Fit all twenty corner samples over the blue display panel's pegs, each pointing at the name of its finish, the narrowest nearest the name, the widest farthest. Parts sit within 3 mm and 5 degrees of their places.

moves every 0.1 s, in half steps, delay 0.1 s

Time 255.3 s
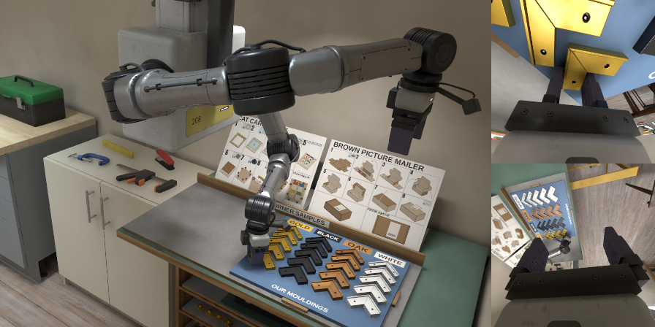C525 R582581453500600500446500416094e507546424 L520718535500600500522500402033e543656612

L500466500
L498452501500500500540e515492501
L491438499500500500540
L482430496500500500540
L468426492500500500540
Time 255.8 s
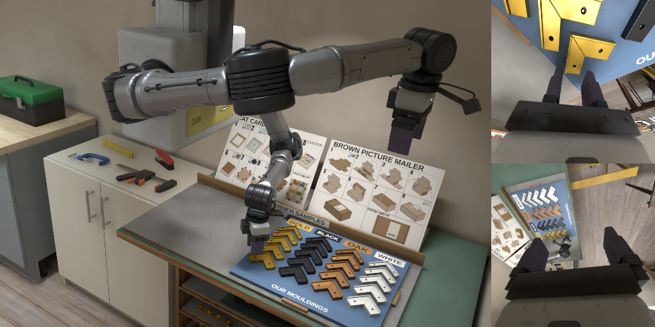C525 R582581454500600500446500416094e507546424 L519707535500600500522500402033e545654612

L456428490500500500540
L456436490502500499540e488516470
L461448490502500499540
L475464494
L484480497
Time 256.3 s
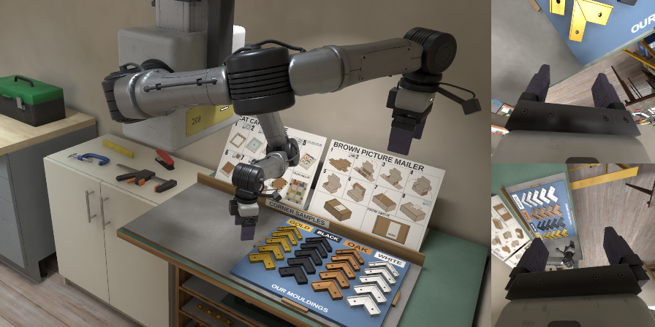C525 R582581453500600500446500416094e507546424 L509690532501600500522500402076e542657606

hold
hold
hold
hold
hold
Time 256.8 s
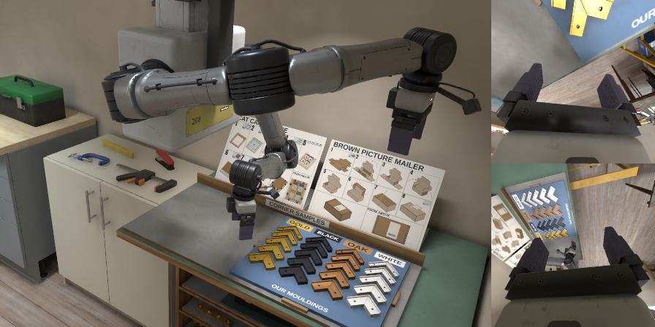C525 R582581454500600500446500416094e507546424 L508689532500600500522500402094e541658605

hold
hold
hold
hold
hold
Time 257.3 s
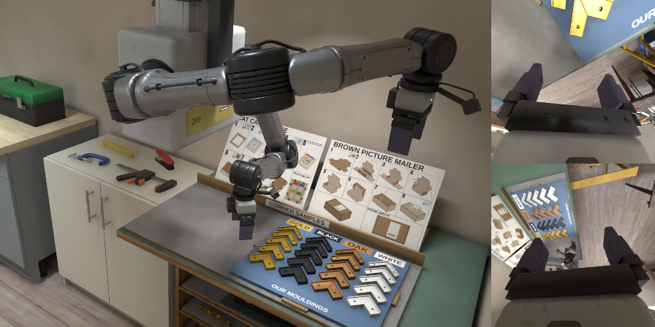C525 R582581454500600500446500416094e507546424 L508689532500600500522500402094e541658605

done
